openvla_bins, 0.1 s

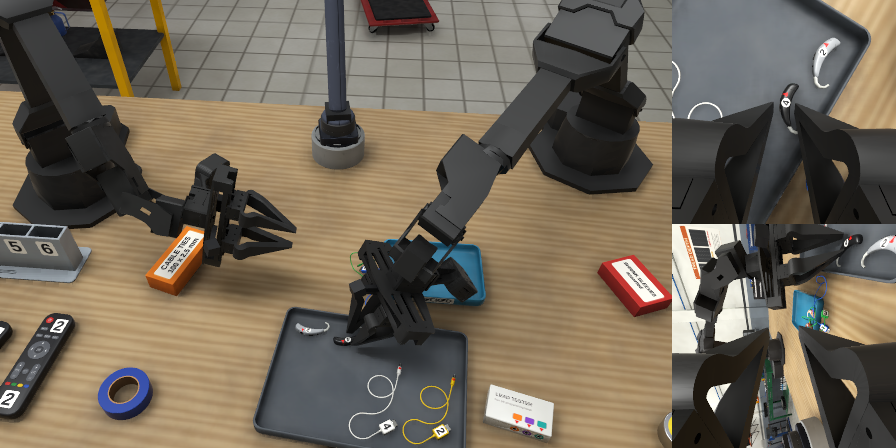R -67 14 715, 97 23 11, -24 73 64, 26. L 29 147 718, -45 72 53, -30 -67 68, 19. Camera 633, -1 -71 -71

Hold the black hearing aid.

128 128 128 128 128 128 100 128 130 129 128 128 128 72
